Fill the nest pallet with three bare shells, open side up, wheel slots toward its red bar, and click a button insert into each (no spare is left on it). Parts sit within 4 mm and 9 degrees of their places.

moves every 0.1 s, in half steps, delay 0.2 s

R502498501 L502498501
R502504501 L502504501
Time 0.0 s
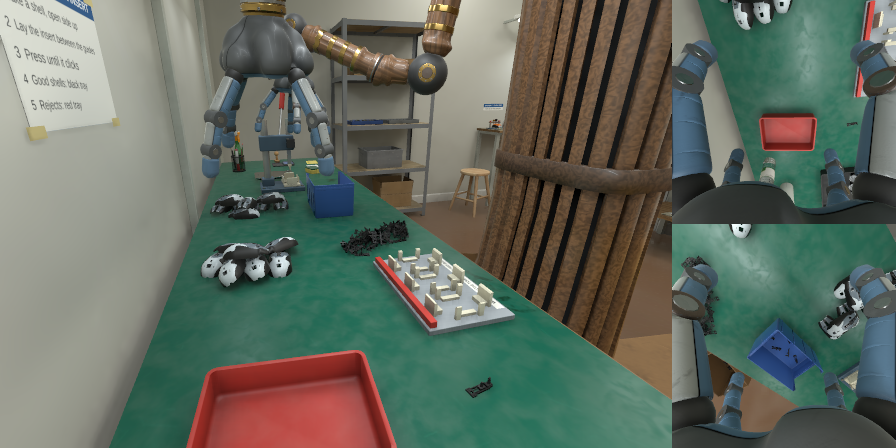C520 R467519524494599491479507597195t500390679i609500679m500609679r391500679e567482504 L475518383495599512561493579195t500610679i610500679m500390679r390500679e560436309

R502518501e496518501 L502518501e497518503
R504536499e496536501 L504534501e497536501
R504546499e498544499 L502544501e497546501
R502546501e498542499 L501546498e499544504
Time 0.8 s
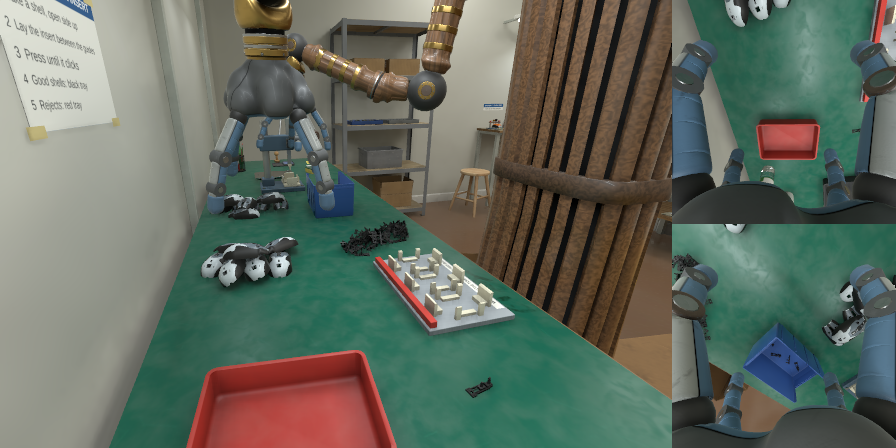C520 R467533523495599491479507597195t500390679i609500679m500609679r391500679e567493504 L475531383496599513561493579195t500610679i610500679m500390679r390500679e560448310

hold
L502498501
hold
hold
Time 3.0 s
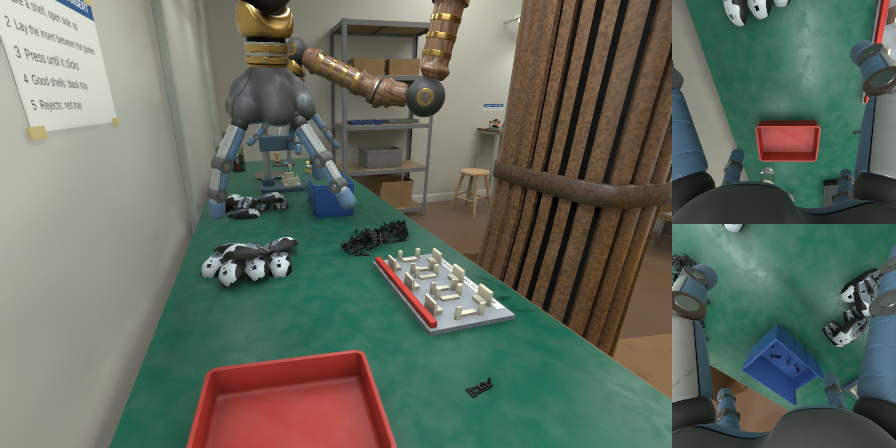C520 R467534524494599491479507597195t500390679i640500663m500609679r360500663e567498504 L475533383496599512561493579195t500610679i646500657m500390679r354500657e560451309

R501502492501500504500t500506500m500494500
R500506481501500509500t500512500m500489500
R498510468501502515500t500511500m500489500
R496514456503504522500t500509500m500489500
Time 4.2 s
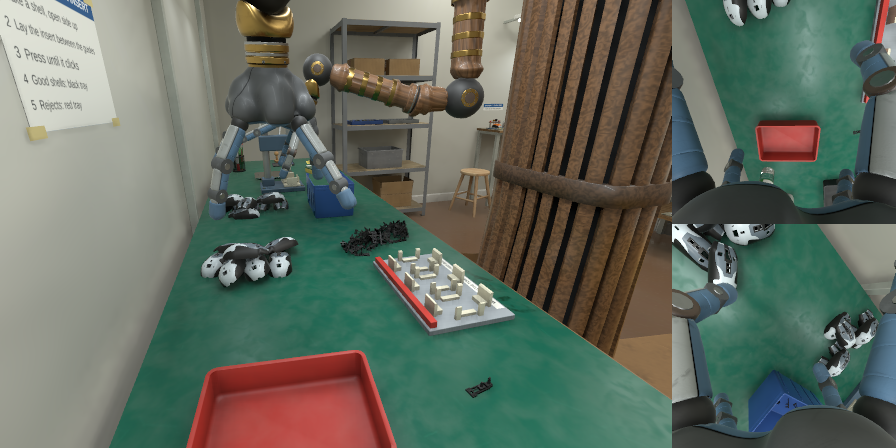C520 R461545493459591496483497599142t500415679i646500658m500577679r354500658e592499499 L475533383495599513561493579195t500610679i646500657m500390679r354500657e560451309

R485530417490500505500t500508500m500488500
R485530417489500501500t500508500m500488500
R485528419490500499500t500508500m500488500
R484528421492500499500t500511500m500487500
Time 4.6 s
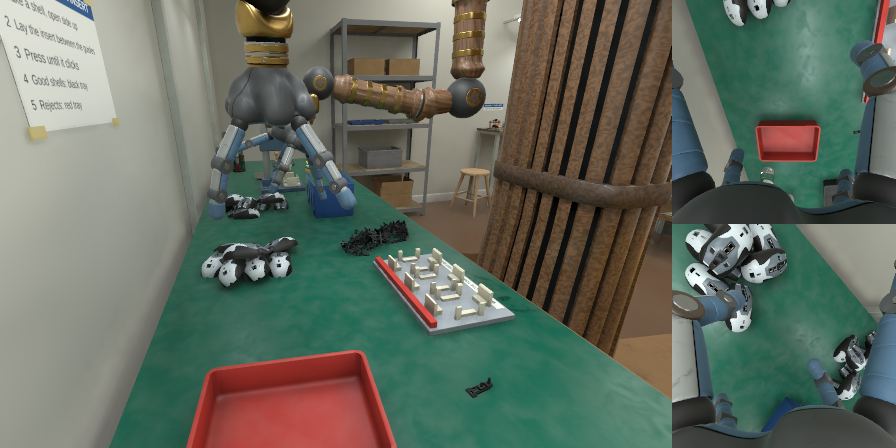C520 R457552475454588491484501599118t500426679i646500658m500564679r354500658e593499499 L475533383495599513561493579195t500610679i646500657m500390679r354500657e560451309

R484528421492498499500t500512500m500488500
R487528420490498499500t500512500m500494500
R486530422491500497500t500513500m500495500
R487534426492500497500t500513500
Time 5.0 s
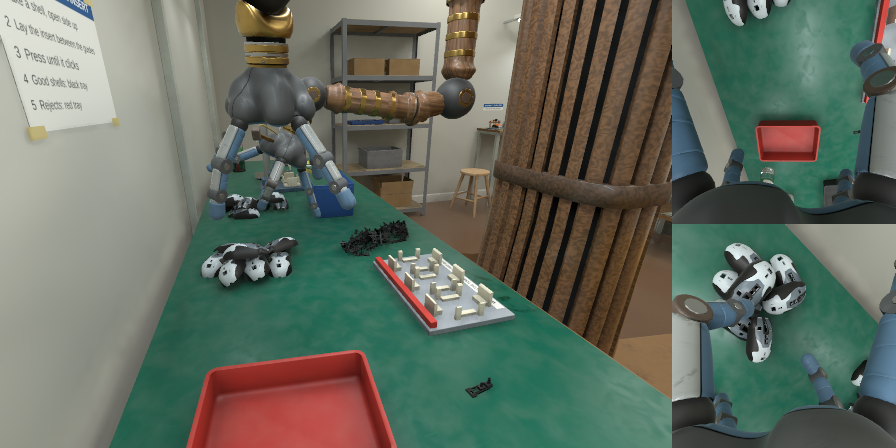C520 R453559456455588486484507598090t500439679i646500658m500549679r354500658e586499498 L475533383495599513561493579195t500610679i646500657m500390679r354500657e560451309

R490536442492500497500t500503499i499500501m500494499r501500501
R492538460t500504498i496500503m500490497r504500503
R497536476t500503499i499500500m500499499r500500499
R501530490t500504501i501500499m500504501r499500499
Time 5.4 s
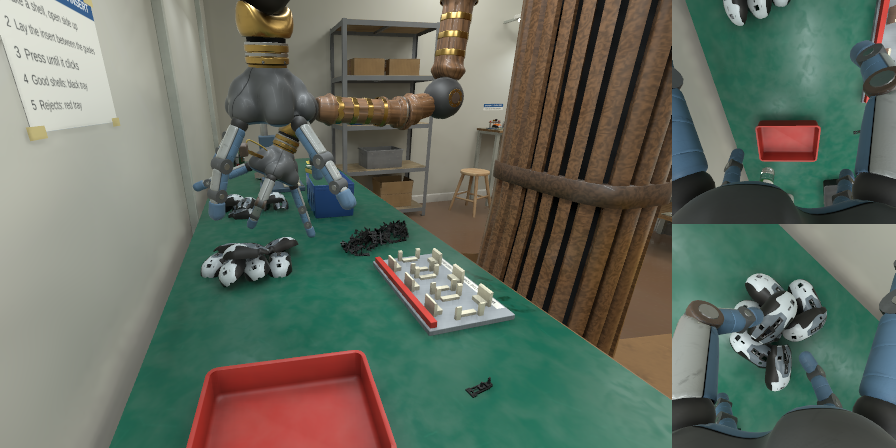C520 R450567441457588482485513598074t500450679i646500658m500544679r354500658e577499496 L475533383495599513561493579195t500610679i646500657m500390679r354500657e560451309

R503518499
R501506503497500501500
R501500503m500501500
hold
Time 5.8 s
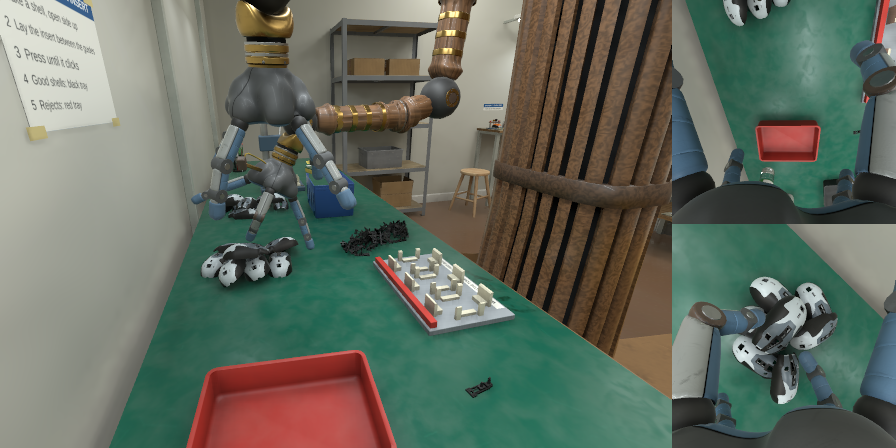C520 R449572439457588481485513598071t500454679i646500658m500545679r354500658e574498496 L475533383495599513561493579195t500610679i646500657m500390679r354500657e560451309

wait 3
R503496503
hold
hold
R502500501501500498500t500502500m500499500
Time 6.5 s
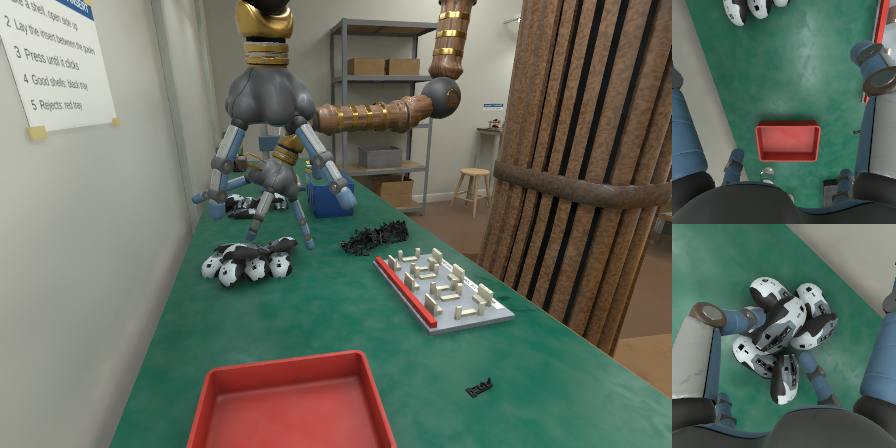C520 R449572439456588480485514598071t500455679i646500658m500545679r354500658e575498496 L475533383495599513561493579195t500610679i646500657m500390679r354500657e560451309

R502504501502500494500t500503499m500497499
R503508499504500489500t500506498i496500503m500492498r504500503
R505514497508498484500t500501500i500500499m500499500r500500499
R505516497509498478500i501500499r499500499
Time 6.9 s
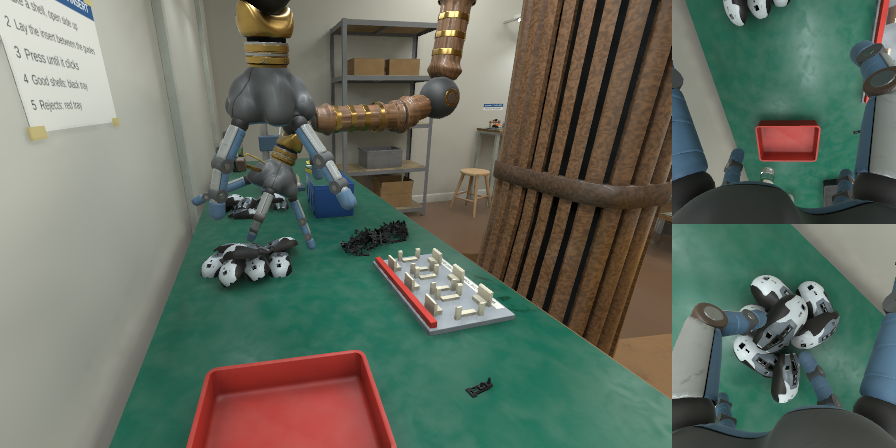C520 R450573439459589481485513598067t500457679i646500658m500544678r354500658e574498495 L475533383495599513561493579195t500610679i646500657m500390679r354500657e560451309

R507520498510500476500
R505520497509500478500t500499500
R501526496507500485500t500499500
R497530497503500492500
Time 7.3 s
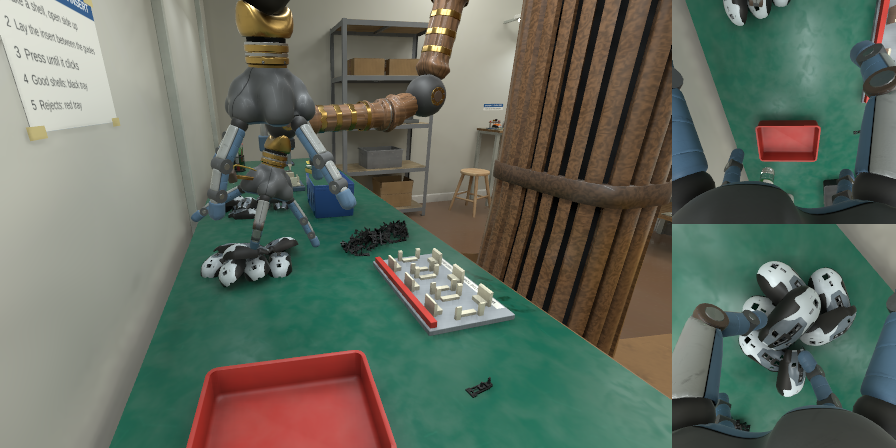C520 R451578438474596488486509599066t500458679i646500657m500543679r354500657e564497494 L475533383495599513561493579195t500610679i646500657m500390679r354500657e560451309

R498528499
R498520499
R500510500
hold
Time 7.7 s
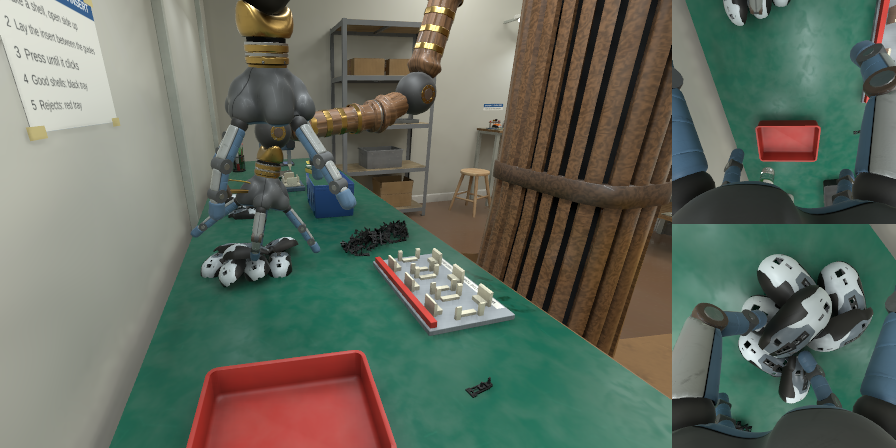C520 R451584437480597490487508599067t500457679i646500658m500543679r354500658e557495492 L475533383495599513561493579195t500610679i646500657m500390679r354500657e560451309

R501498503
Rt500503500m500498500
Rt500509500m500492500
Rt500501500m500499500
Rt500504498i497500502m500493498r503500502
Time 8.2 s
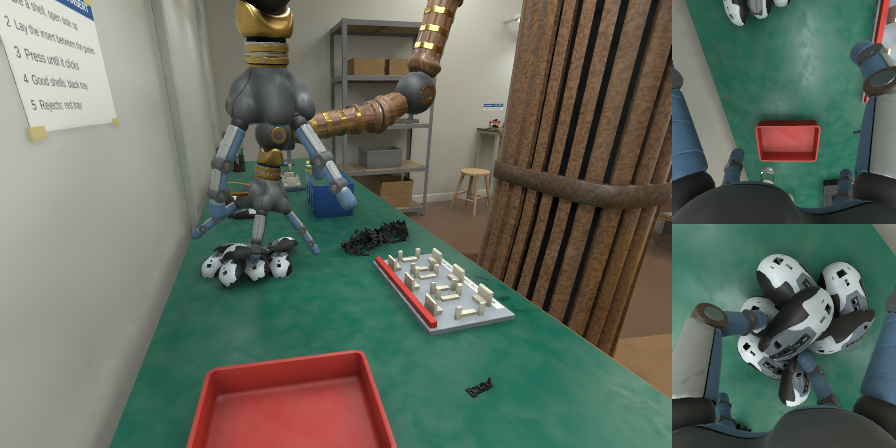C520 R451585437480597490487508599066t500457679i646500658m500543679r354500658e556495492 L475533383495599513561493579195t500610679i646500657m500390679r354500657e560451309

Rt500504500i501500500m500496500r499500500
Rt500504500
Rt500499500i502500499m500499500r498500499
Rt500502498i497500503m500494497r503500503
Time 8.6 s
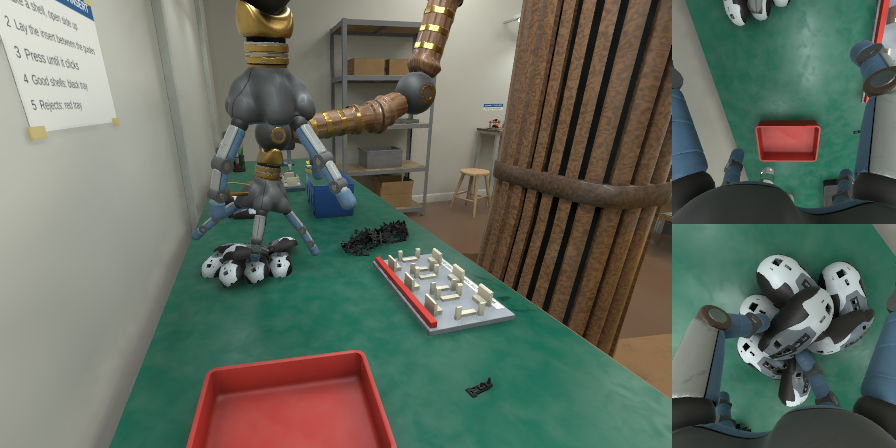C520 R451585437480597490487508599055t500463678i644500659m500538678r356500659e556495492 L475533383495599513561493579195t500610679i646500657m500390679r354500657e560451309

Rt500505497i493500506m500490495r507500506
Rt500507497i493500506r507500506
R502496501t500508497i492500506m500491497r508500506 Lt500497500m500503500
R502486501i492500506r508500506 L503494505505502504500t500491500m500509500
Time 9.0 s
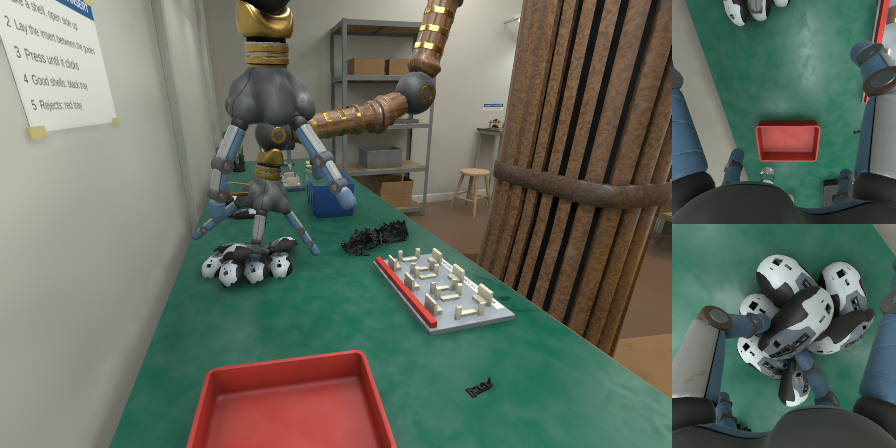C520 R451585437480597490487508599053t500463678i643500660m500536678r357500660e556495492 L475533383495599513561493579195t500610679i646500657m500390679r354500657e560451309

R501472503i492500506r508500506 L506490508510504508500t500488500m500512500
R501460503i492500505m500490497r508500505 L507488511518506510500t500490500m500511500
R502452501i492500505m500490496r508500505 L508486513523508512500t500493500m500511500
R506438502497496503500i492500505r508500505 L508484515525510515500t500495500m500511500
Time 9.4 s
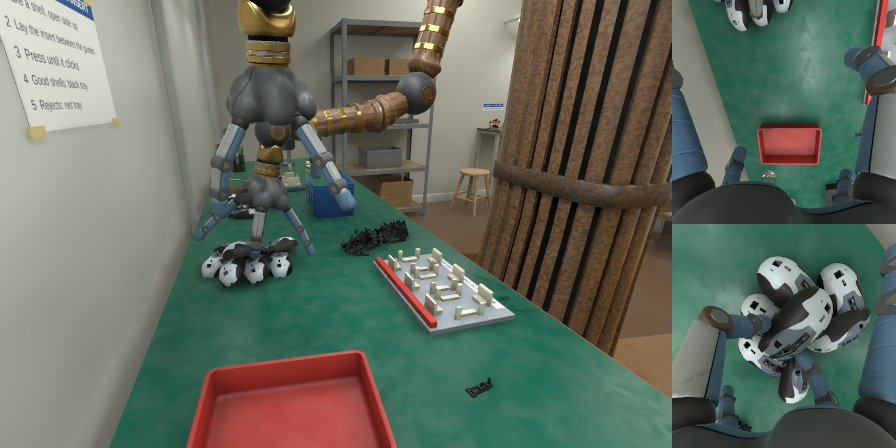C520 R450582437479597490487508599052t500464678i634500667m500536678r366500667e557495492 L475532383493598516562491578182t500601679i646500657m500399679r354500657e563452308

R508428503492492506500i492500505r508500505 L509482518528512518500t500495500m500511500
R513438504484488511500 L508480520530512516500t500494500m500511500e555520493
R519454506478484516500 L508480520528510516500t500493500m500511500e550520496
R521466507475480519500 L509482518528510516500t500492500m500511500e549526504
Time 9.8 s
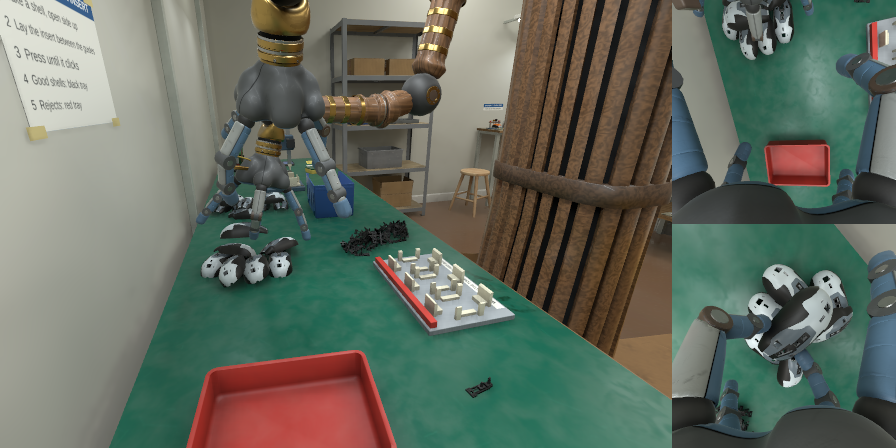C520 R451569437477596486483510598052t500464678i624500674m500536678r376500674e561496493 L477528387485592536569484570159t500592679i646500657m500413679r354500657e575458305

R520470509473480518500 L508482520530512516500t500492500m500512500e547528509
R521472507473480518500 L505482516530512516500t500492500m500512500e542528512
R519474506472480520500 L506484519528510516500t500492500m500512500e539530517
R519474506472482520500 L506484519528510516500t500492500m500512500
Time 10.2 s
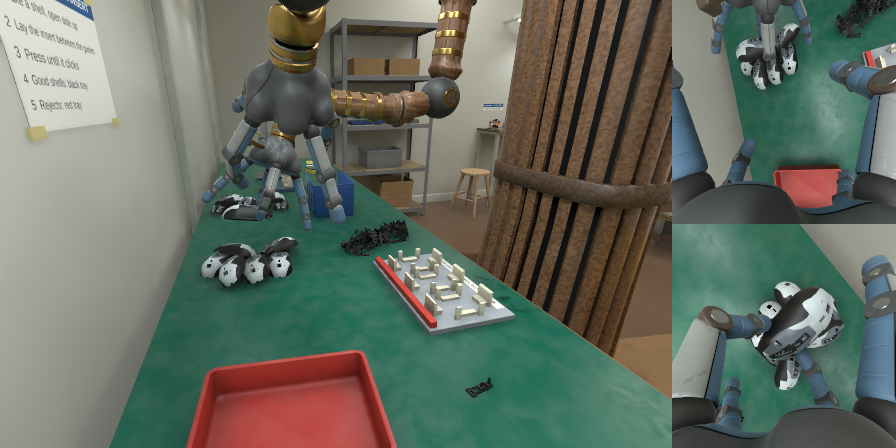C520 R455560437469588466468524592052t500464678i621500676m500536678r379500676e576498497 L478524392478580557577479560136t500582679i646500657m500426679r354500657e587463305

R519472506473482518500 L506484519528510516500t500492500m500512500
R522474505473480518500 L506482519530510516500t500491500m500512500
R519474506473480518500 L506482519528512518500t500489500m500513500
R519474506473480518500 L506484519528512518500t500488500m500506500
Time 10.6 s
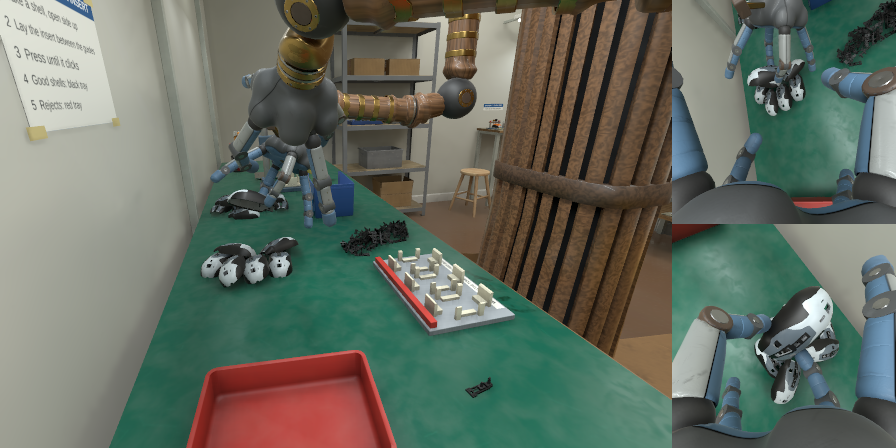C520 R459554437463574444450535579052t500464678i621500676m500536678r379500676e587499498 L479520396475562574584477548111t500572679i646500657m500441679r354500657e595470310

R519472506473480518500 L506484521528512516500t500488500m500506500
R519474506473480518500 L505484523528510516500t500487500
R519474506473480518500 L505486529528510516500m500501500e494526542
R520474504473480518500 L499492540523510512500t500497499i498500502m500506498r502500502
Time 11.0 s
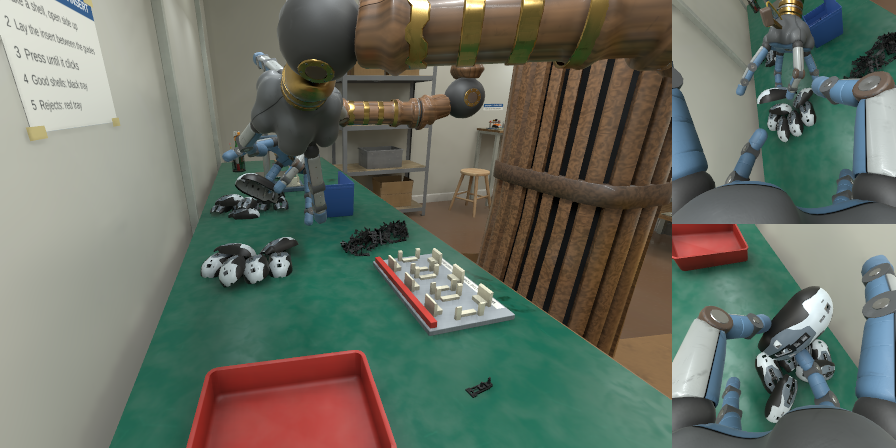C520 R463547438464556426434541563052t500464678i621500676m500536678r379500676e593499499 L480515400475541588591479535086t500558679i646500657m500452679r354500657e599477319

R517472506473480518500 L496500551516508509500t500497500i500500501m500501500r500500501
R517472506473480518500 L495504547509504505500t500497499m500503499
R518474504475480519500 L495504534t500494499i498500502m500505499r502500502
R520474503475480519500 L498502518t500499500i500500499m500499500r500500499
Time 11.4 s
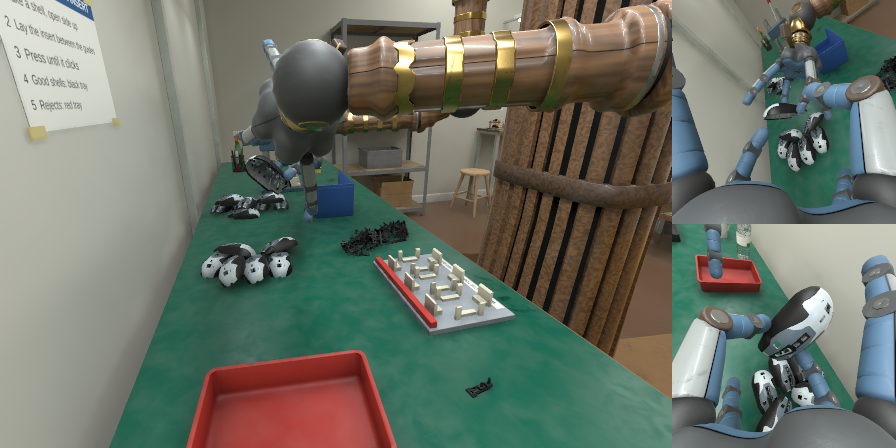C520 R467540438469535411420541544052t500464678i621500676m500536678r379500676e592498499 L480513409479522595595483525073t500549679i646500658m500456678r354500658e597483328

R520472503473480518500 Lt500500501m500497501
R518472504473480518500 Li503500497r497500497
R516474501475480519500 Li503500497r497500497
R517472499475480519500 Li503500497r497500497
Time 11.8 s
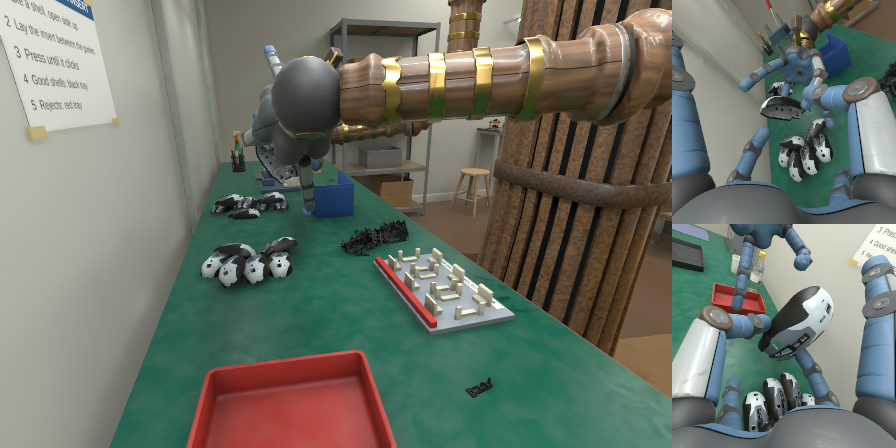C520 R471534438479512403409534524052t500464678i621500676m500536678r379500676e587499500 L479514413479521596595483525070t500546679i642500661m500456678r358500661e596484331

R518472496475480517500 Li503500497r497500497
R516474478479482514500 Li503500497r497500497
R511476460484486511500 Li503500497r497500497
R509482459491492508500
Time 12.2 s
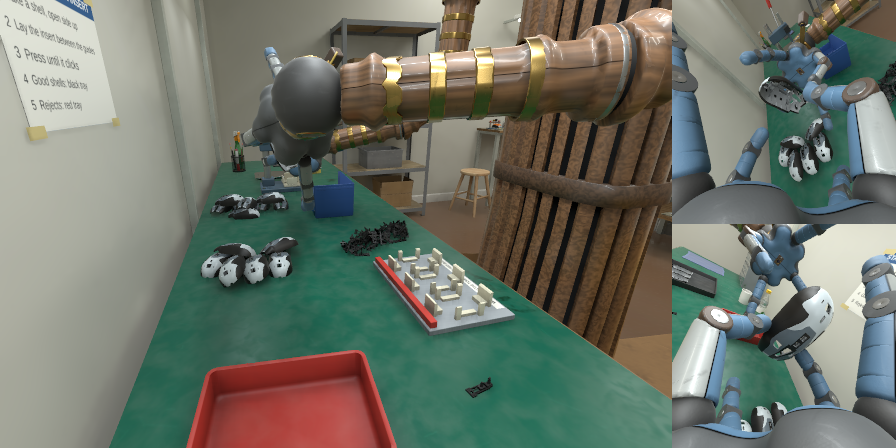C520 R476527438494491401403523504052t500464678i621500676m500536678r379500676e578499500 L479514413479521596595483525072t500546679i641500662m500455679r359500662e596484330

R505488466497496503500 Li503500497r494500494
R504494480 Li503500497r493500494
hold
Lr496500497
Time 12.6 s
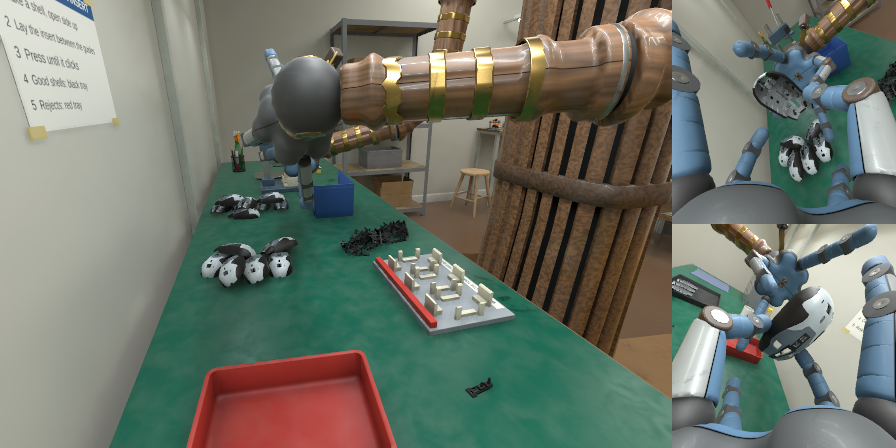C520 R477523429501483401402517496052t500464678i621500676m500536678r379500676e574498500 L479514413479521596595483525072t500546679i639500664m500455679r361500664e596484330

L501498503r497500497
Li506500495
hold
L504498501
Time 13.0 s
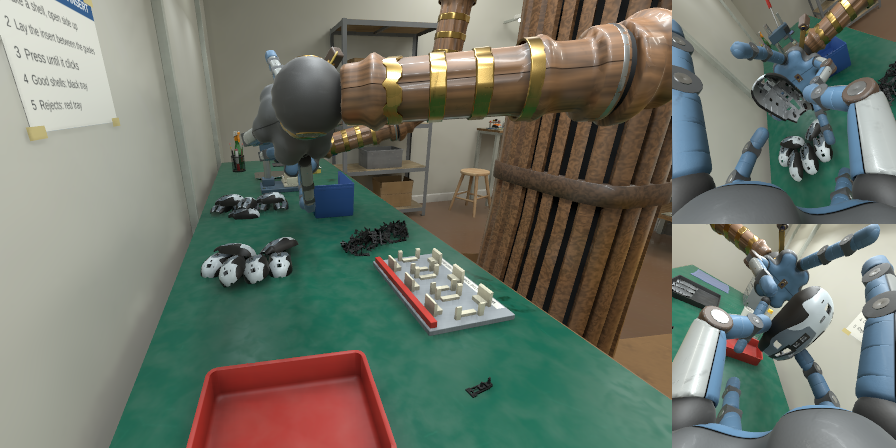C520 R477523429501483401402518495052t500464678i621500676m500536678r379500676e574498500 L479514413479521596595483525072t500546679i637500665m500455679r355500659e596484330

Li505500496
Li505500496
L503498503i505500496
Li504500496
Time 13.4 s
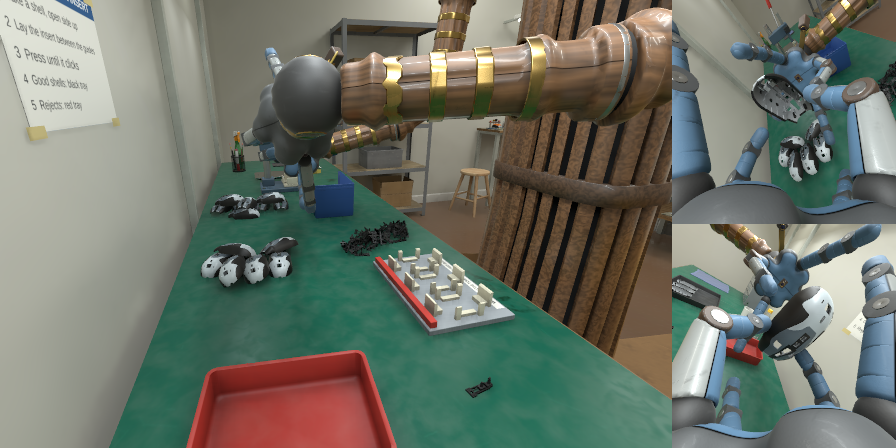C520 R477523429501483401402518496052t500464678i621500676m500536678r379500676e574498500 L479514413479521596595483525072t500546679i640500663m500455679r354500657e596484330

L502498501
L499500508
L496502524
L492504535501500498500
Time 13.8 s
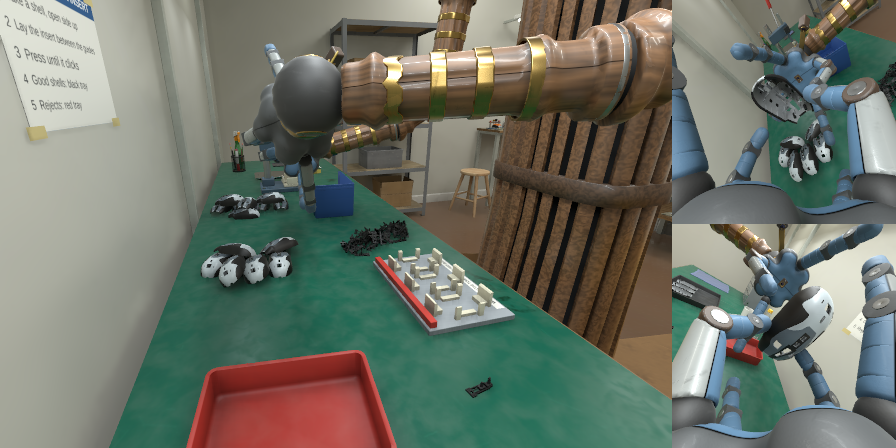C520 R477523429501483401402518496052t500464678i621500676m500536678r379500676e574498500 L479514413479521596595483525072t500546679i645500659m500455679r354500657e596484331

L492506537e478500509
L495506534e480500508
L497504528500500500500e484502509
L499502521e489504507
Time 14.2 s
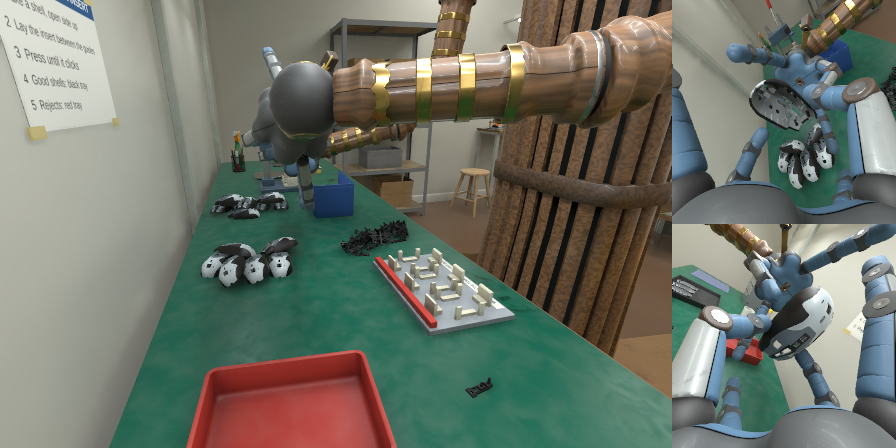C520 R477523429501483401402518496052t500464678i621500676m500536678r379500676e574498500 L477515419480521596595481524072t500546679i646500658m500455679r354500657e593484333

hold
hold
hold
Lt500493500m500506500
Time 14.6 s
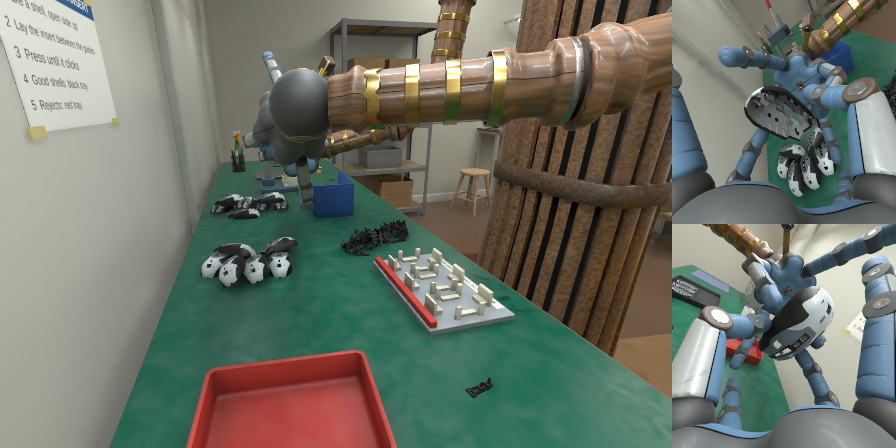C520 R477523429501483401402518496052t500464678i621500676m500536678r379500676e574499500 L477516424480520596595481524072t500546679i646500658m500455679r354500657e592485334

Lt500488500m500511500
Lt500497499i499500501m500504499r501500501
Lt500494498i495500505m500510497r506500505
Lt500492496i492500506m500512495r507500506
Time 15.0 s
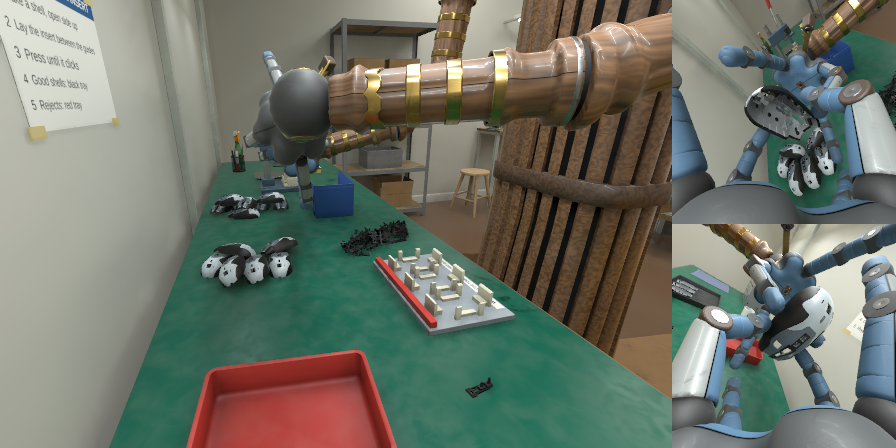C520 R477523429501483401402518496052t500464678i621500676m500536678r379500676e574499500 L477516424480520596595481524060t500540679i646500658m500459679r354500657e592485334

Li492500506m500512496r508500506
Rt500503499m500495498 Li492500506r508500506
Rt500499500m500500501 Li492500506r508500506
Rm500501500 Li492500505r508500505
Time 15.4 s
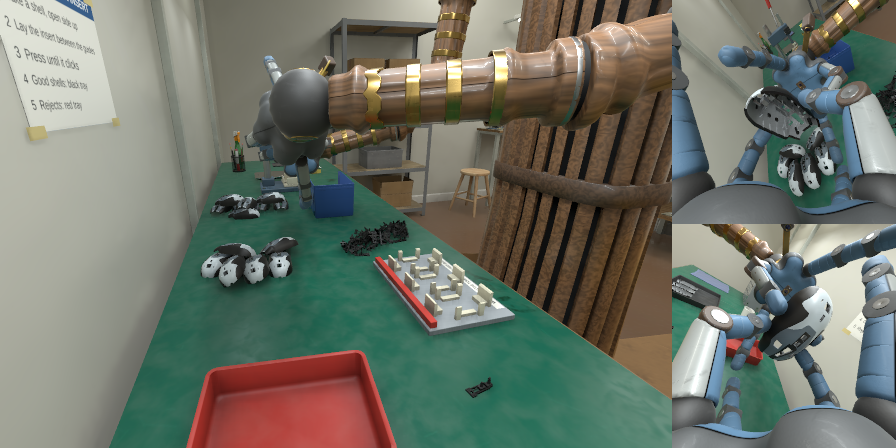C520 R477523429501483401402518496052t500464678i621500676m500535678r379500676e574499500 L477516424480520596595481524055t500538678i638500664m500463678r360500663e592485334

Rt500499500m500502500 Li492500505r508500505
Rt500498500m500502500 Li492500505r508500505
Rt500497500m500503500 Li492500505r508500505
Rt500494500i510500494m500507500r490500494 Li491500505r509500505
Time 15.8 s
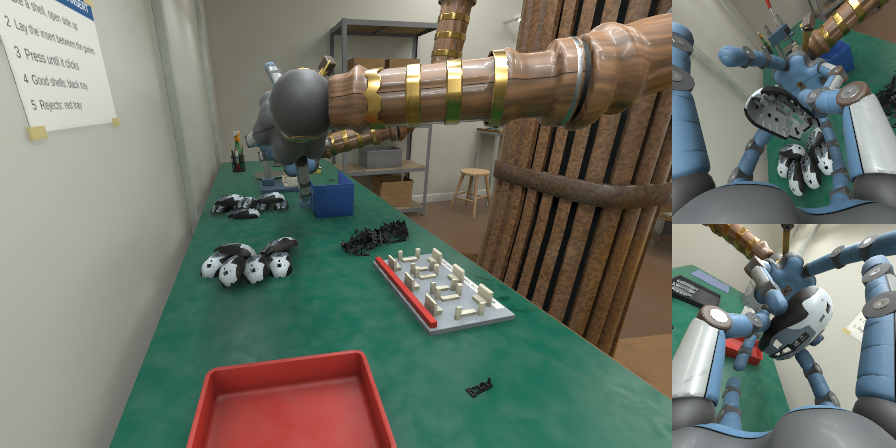C520 R477523429501483401402518496055t500462678i621500676m500537678r379500676e574499500 L477516424480520596595481524055t500538678i629500670m500463678r370500670e592485334

Rt500494500i518500489r482500489 Lr508500504
Ri519500487m500505500r481500487
Rm500503501 Li497500501r504500502
Ri509500492r491500492 Le496504511
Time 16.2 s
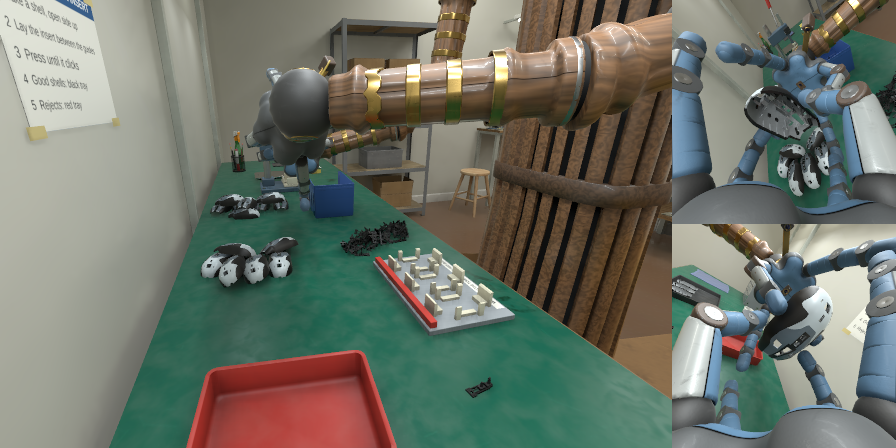C520 R477523429501483401402518496067t500456678i629500671m500543678r371500671e574499500 L477516424480520596595481524055t500538678i619500676m500463678r380500675e592485334

Rt500499501i506500495r494500495 Le501514528
Le504518539
Ri502500498r498500498 Le503520543
Le501518542
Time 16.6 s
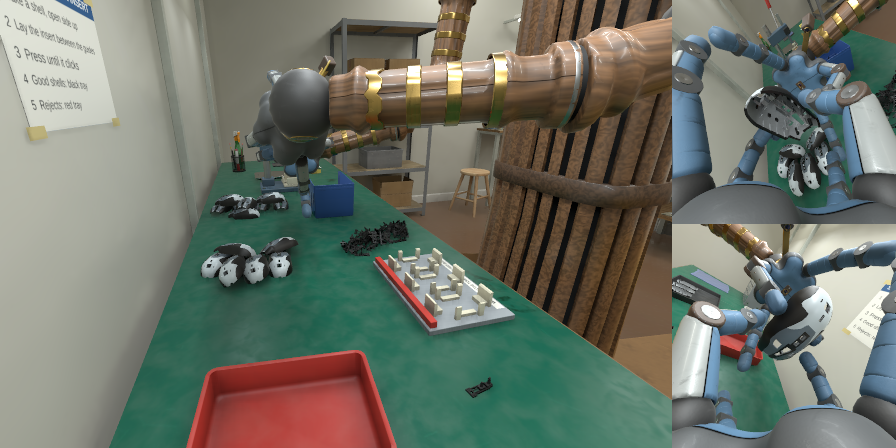C520 R477523429501483401402518496072t500455678i644500660m500546679r356500660e574498500 L477516424480520596595481524055t500538678i616500677m500463678r384500677e593487337

Ri501500499r499500499 Le499516542
Ri504500496r496500496 Le499514540
Le499518552
Le498514544
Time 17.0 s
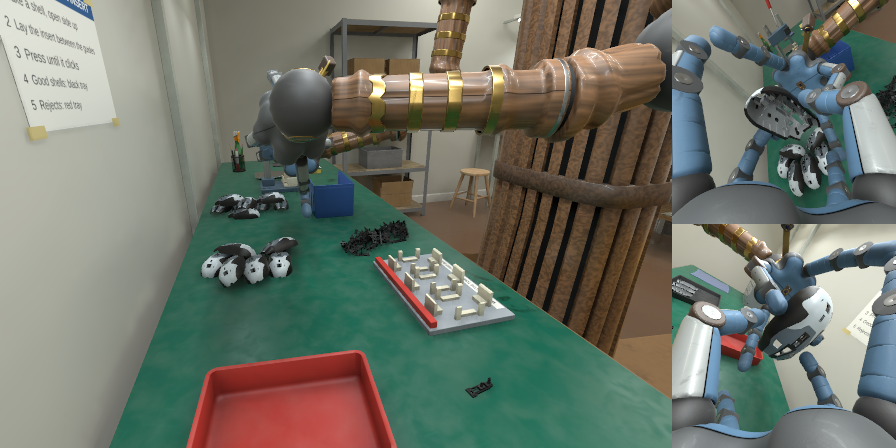C520 R477523429501483401402518496072t500454679i642500661m500546679r358500661e574498500 L477516424480520596595481524055t500538678i616500677m500463678r384500677e594490345

Ri503500497r497500498 L501498503e495510534
Le494508532
Ri503500497 Le495506528
Le494504525
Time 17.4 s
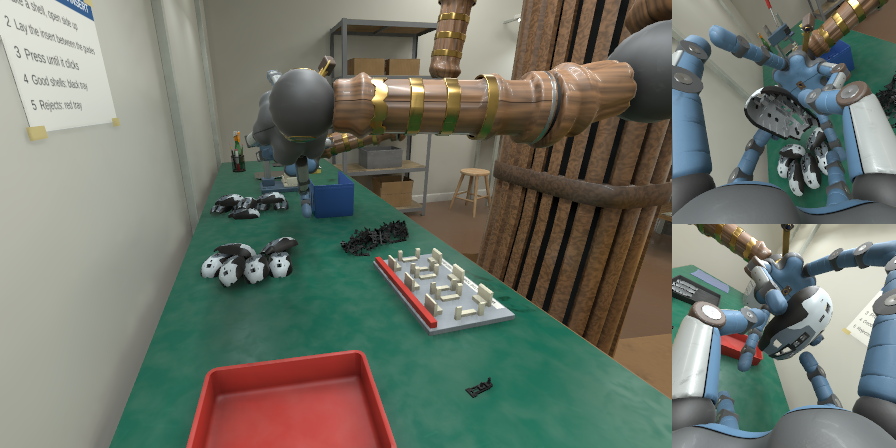C520 R477523429501483401402518496072t500454679i643500660m500546679r356500660e574498500 L476515424480520596595481524055t500538678i616500677m500463678r384500677e595494355

Le494504523
Ri503500497 Le493504521
Le494502517
Le494502517
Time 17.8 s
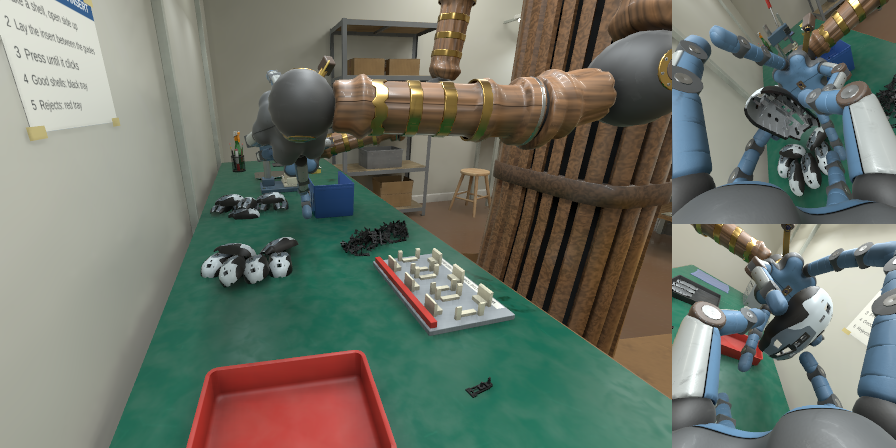C520 R477523429501483401402518496072t500454679i642500661m500546679r354500658e574498500 L476516424480520596595481524055t500538678i616500677m500463678r384500677e595495362

Ri503500497 Le493502515
Le494500513
Ri503500497
Ri503500497 Le494500511
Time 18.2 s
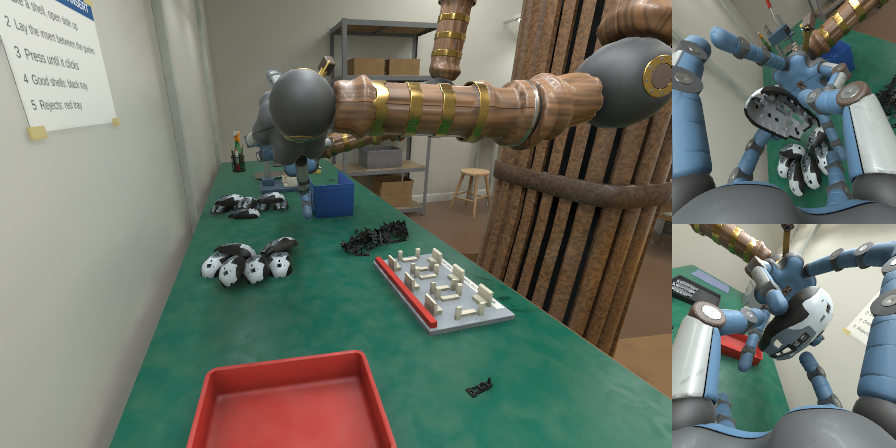C520 R477523429501483401402518496072t500454679i641500662m500546679r354500658e574499500 L476516424480521596595481524055t500538678i616500677m500463678r384500677e595496367

Ri503500497
Ri503500497 Le492502510
Ri504500497
Le494500511
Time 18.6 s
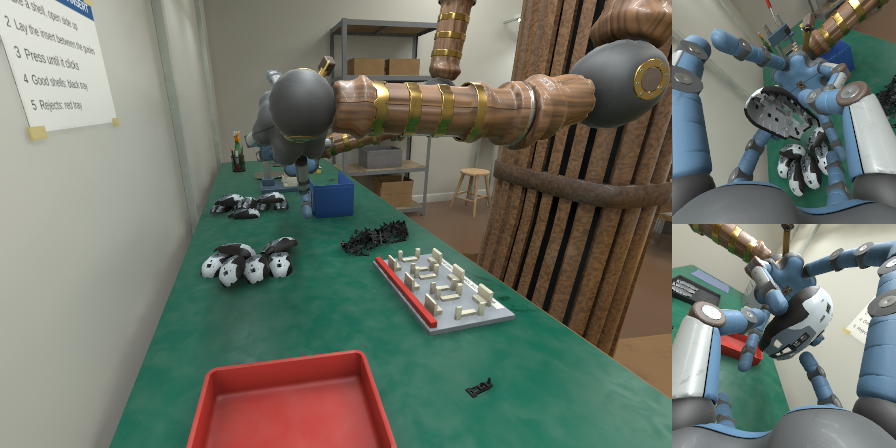C520 R477523429501483401402518496072t500454679i638500664m500546679r354500658e574498500 L476516424480520596595481524055t500538678i616500677m500463678r384500677e594496370

hold
Ri505500496 Le493500508
Ri505500496
Ri504500496 Le493500508
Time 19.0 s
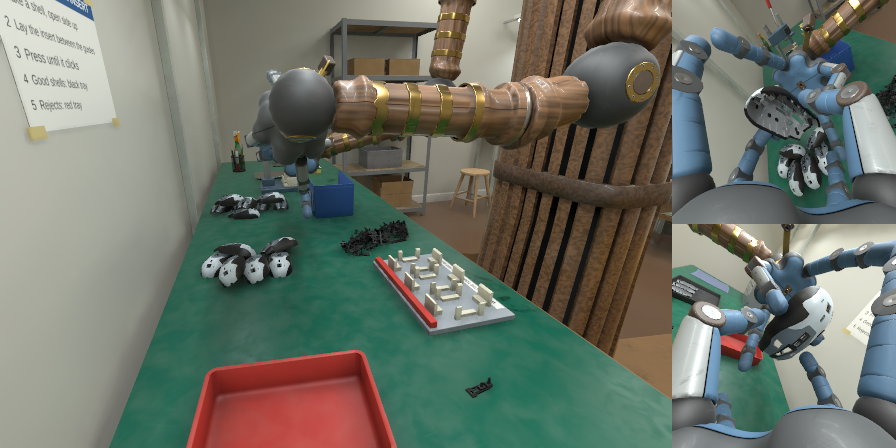C520 R477523429501483401402518496072t500454679i641500662m500546679r354500658e574498500 L477516424480520596595481524055t500538678i616500677m500463678r384500677e594497372

hold
Ri503500497
Ri503500497 Le493498508
hold
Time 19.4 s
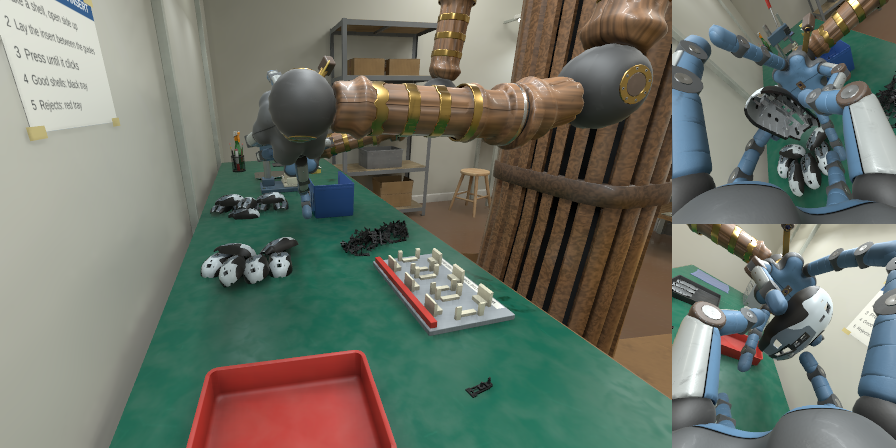C520 R477523429501483401402518496072t500454679i643500660m500546679r354500658e574498500 L477516424480521596595481524055t500538678i616500677m500463678r384500677e594497374

R501500504 L505498497
R502502520 L507494479
R501506536501500503500i503500497 L513492462499502502500
R497512547506498506500 L524498453494506504500
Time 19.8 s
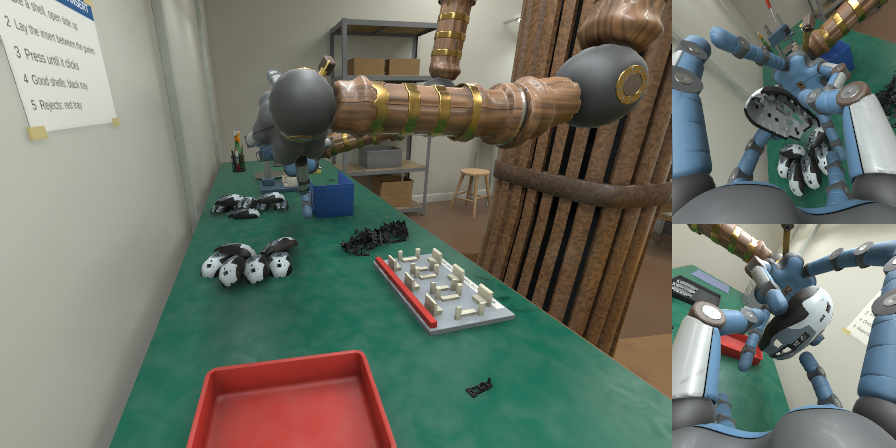C520 R477523429501483401402518496072t500454679i642500661m500546679r354500658e574498500 L477515424480521596595481524055t500538678i616500677m500463678r384500677e593497376

R491514547511496512500 L535504453489512509500
R483516532517494518500i503500497 L541514465483518513500
R480518516522492522500 L546524482478522516500
R478518508525492525500i503500497 L550530489475524517500
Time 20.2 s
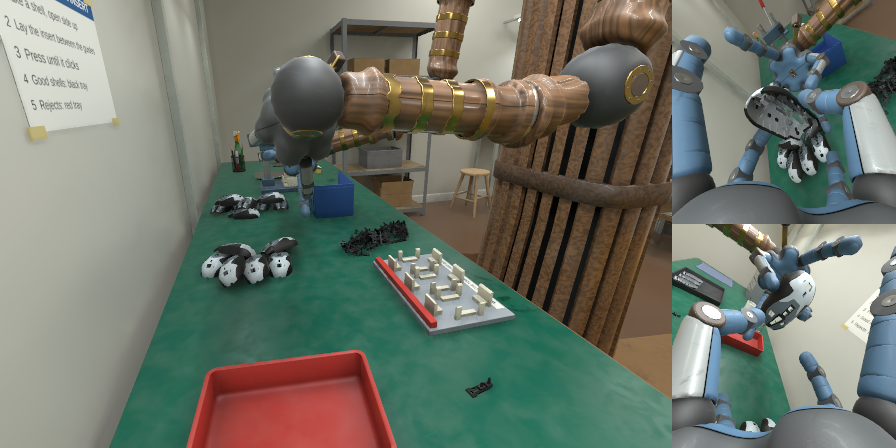C520 R476526438503487401401513495072t500454679i641500662m500546679r354500657e572498501 L481515414483524596597486521055t500538678i616500677m500463678r384500677e594497375

R479516506525492525500i506500494 L552530490475524517500
R482516504525490525500 L552530490475526517500
R481518506527492526500 L550528489473526516500
R481518506527492526500 L550530489473524516500
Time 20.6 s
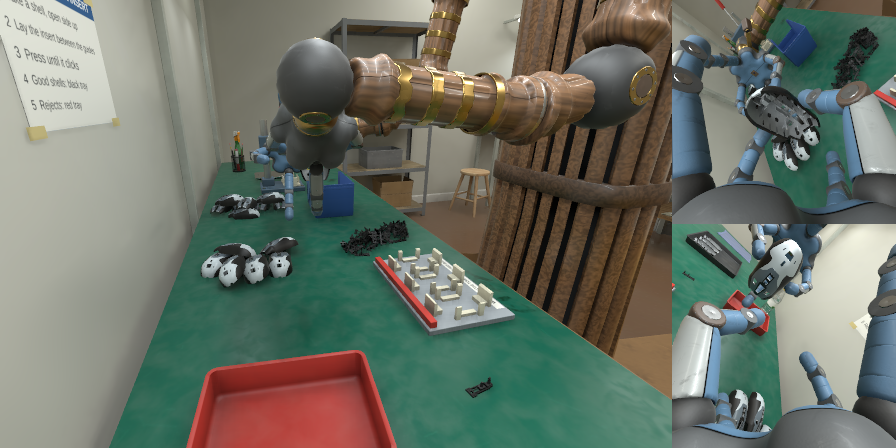C520 R471531441509506401401496490072t500454679i639500663m500546679r354500657e565497502 L492522410494539592600501506055t500538678i616500677m500463678r384500677e596497375

R479516506525492525500 L550530489475524517500
R479516506525492525500 L550528489475524517500
R482518504525492525500 L550528489475524517500
R482518504525492525500 L551530492476524515500
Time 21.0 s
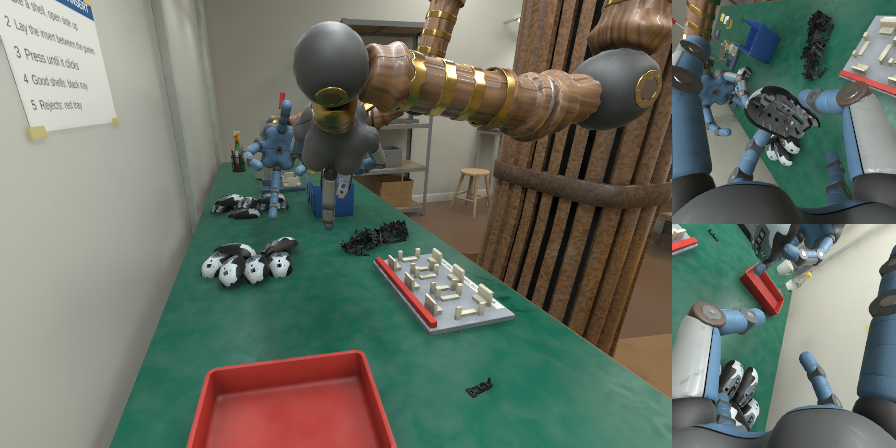C520 R467536443513528405404480481072t500454679i640500663m500546679r354500657e560496502 L503530407504555583598514486055t500538678i616500677m500463678r384500677e600498378

R482518504525492525500 L551530492474524515500
R482518504525494525500 L552530490473524516500
R482518504525494525500 L552530490475524517500e542502514
R482518504525492525500 L552528490475524517500
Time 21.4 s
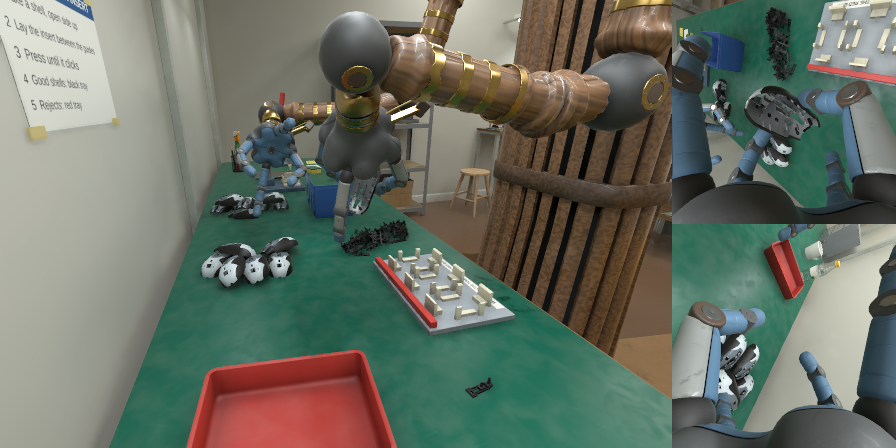C520 R462541444511547413411466470072t500454679i640500663m500546679r354500657e558496501 L514537404509571570591522466055t500538678i616500677m500463678r384500677e607499383

R482518504525492525500 L556532489473526518500
R482518504525492525500 L554532489473524516500
R484518505525492525500 L552530490475524517500
R482520504525494525500 L552530490475524517500
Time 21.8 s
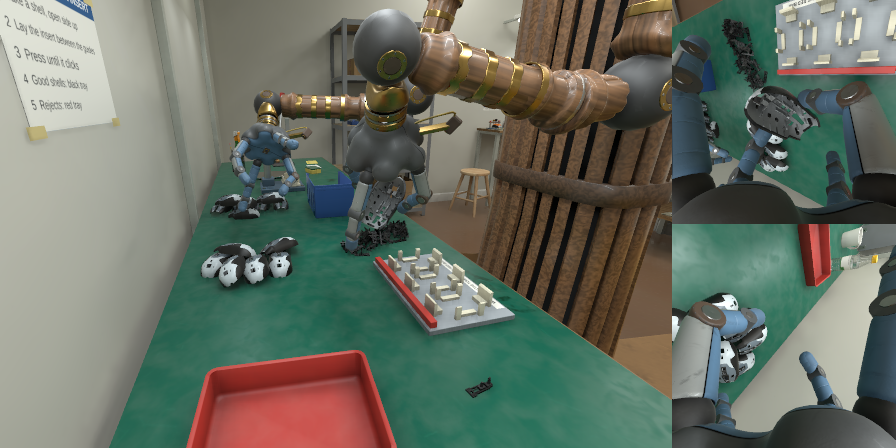C520 R457546446505565424420457458072t500454679i640500663m500546679r354500657e558496501 L525544401510584554580526446055t500538678i616500677m500463678r384500677e619499387

R482520504525494525500 L551532492475522517500
R484518503525492525500 L551532492475522517500
R484518503525492525500 L554530490475522517500
R482520504525494525500 L554530490475522519500
